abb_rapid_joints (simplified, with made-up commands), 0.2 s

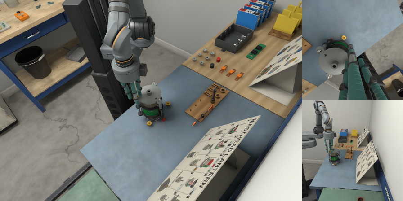R joints 27 56 11 116 -17 62 -72, 236 -366 1020, 0 0 -100, -46 -89 0, 35. Torso joints 775. Base. Camera 512 -845 1667, -25 57 -78, 96 25 -12
MoveAbsJ [26.6,56.4,11.1,115.7,-16.9,62.2,-72.4], v10, fine, tool0;
g_MoveTo 34.9;
Set_torso [774.7];
Set_base [0.0,0.0,0.0];

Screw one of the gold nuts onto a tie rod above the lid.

MoveAbsJ [29.8,52.3,10.1,117.3,-16.6,61.6,-97.6], v100, fine, tool0;
